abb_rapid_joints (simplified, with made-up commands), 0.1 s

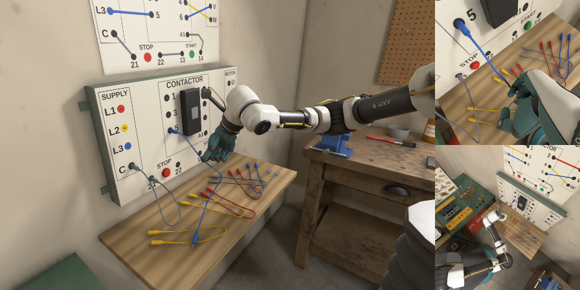R joints 0 61 115 39 -89 142, 449 -488 214, 60 25 -76, -22 -86 -46, 12, tips 17 28 106, 18 66 108, 7 44 74, -10 40 66, -21 39 60. Torso joints 448. Base. Camera 504 130 549, -15 -90 -41, -99 17 -2
MoveAbsJ [-0.1,61.5,115.1,38.5,-88.7,141.6], v10, fine, tool0;
g_MoveTo 11.7;
Set_thumb [17.3,28.1,106.1];
Set_index [17.6,65.9,107.8];
Set_middle [6.5,43.6,74.1];
Set_ring [-10.2,40.0,66.2];
Set_little [-21.5,39.3,59.6];
Set_torso [448.0];
Set_base [0.0,0.0,0.0];

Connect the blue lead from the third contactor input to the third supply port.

MoveAbsJ [-7.5,63.3,117.9,35.8,-80.8,137.2], v300, fine, tool0;
g_MoveTo 11.9;
Set_thumb [17.2,27.9,106.1];
Set_middle [6.5,42.9,73.7];
Set_ring [-10.2,40.0,66.6];
Set_little [-20.9,39.4,59.1];
Set_base [0.1,-0.1,0.0];
